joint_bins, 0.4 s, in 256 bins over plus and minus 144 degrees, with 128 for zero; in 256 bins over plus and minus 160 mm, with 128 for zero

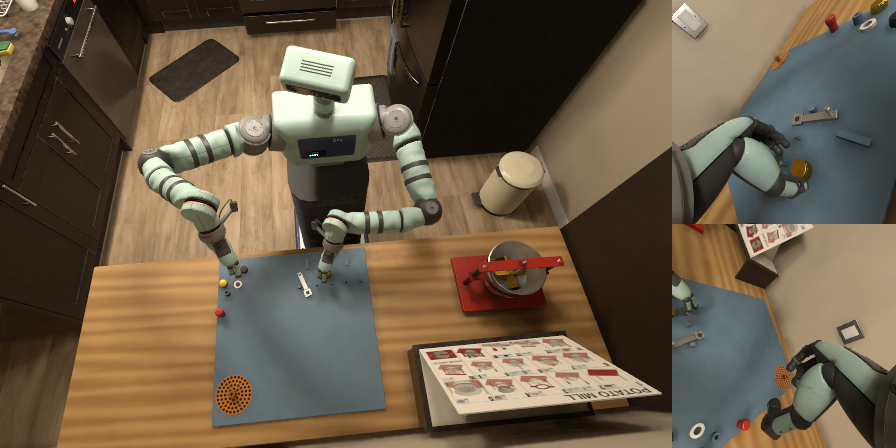R joints 87 88 -49 108 118 -92 45, 508 -295 286, 3 -14 -99, 91 42 -3, 28, tips 13 12 90, 13 67 92, 5 36 62. L joints 78 30 -68 108 71 -97 99, 470 -46 52, -1 0 -100, -92 39 1, 43, tips 13 -11 105, 18 -67 106, 3 -67 105. Torso joints 228. Base. Camera 847 -36 1207, -43 3 -90, 10 99 -1

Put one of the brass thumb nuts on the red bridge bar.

128 128 128 128 128 128 128 88 128 128 128 128 128 128 128 128 128 128 128 128 128 128 128 128 138 128 128 128 128 128 128 128 128 128 128 128 128 128
